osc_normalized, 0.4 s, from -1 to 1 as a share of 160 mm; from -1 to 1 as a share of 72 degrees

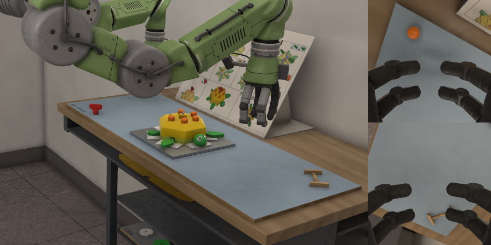R 495 -249 130, 0 0 -100, 84 54 0, 40, tips 19 -28 131, 18 28 131, -18 28 131, -18 -28 131. L 598 343 48, -1 -1 -100, 44 -90 0, 23, tips 18 20 131, 18 -19 130, -18 -19 130, -18 19 131. Base. Camera -344 -1142 522, 55 77 -31, 82 -57 5

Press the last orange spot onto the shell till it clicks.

[0.001, 0.004, 0.001, 0.000, 0.000, 0.000, 0.37, 0.000, 0.000, 0.000, 0.000, 0.000, 0.000, 0.000, 0.000, 0.000, 0.000, 0.000, 0.000, 0.100, 0.186, -0.034, -0.005, -0.004, 0.033, 0.64, 0.000, 0.000, 0.000, 0.000, 0.000, 0.000, 0.000, 0.000, 0.000, 0.000, 0.000, 0.000, 0.000, 0.000, 0.000]
